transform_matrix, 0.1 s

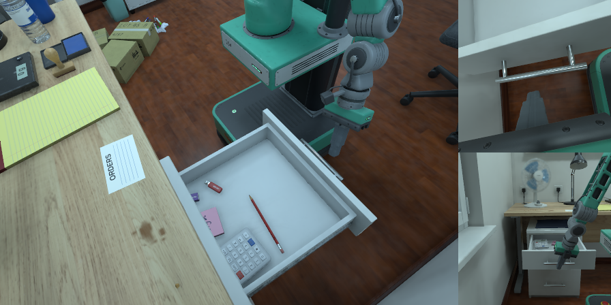R 117 406 523, 32 25 -91, 10 -97 -23, 0. Camera 521 630 1153, -20 -52 -83, -85 51 -12
matrix: 0.943 0.100 0.317 0.117 0.017 -0.967 0.254 0.406 0.332 -0.234 -0.914 0.523; gripper: 0.000

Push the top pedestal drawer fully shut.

matrix: 0.943 0.084 0.322 0.119 -0.001 -0.967 0.255 0.405 0.333 -0.240 -0.912 0.515; gripper: 0.001
